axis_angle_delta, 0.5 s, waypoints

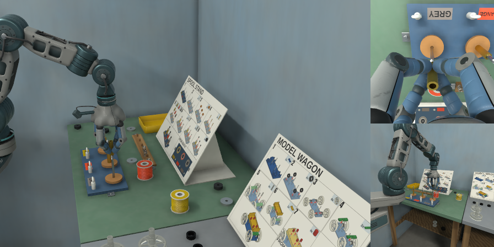R 560 -70 940, 1 1 -100, 54 84 2, 10, tips 0 -14 156, 14 0 156, 0 15 156, -14 0 157. Base. Camera 698 -1315 1544, 8 92 -39, 100 -9 0

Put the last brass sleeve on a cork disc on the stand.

position: 0.0 0.0 -1.4; rotation: -0.76 0.61 -0.23 0.9; gripper: 0.0; thumb: 0.0 0.9 -0.5; index: -1.6 0.0 -0.9; middle: 0.0 -1.6 -0.9; ring: 1.6 0.0 -0.9
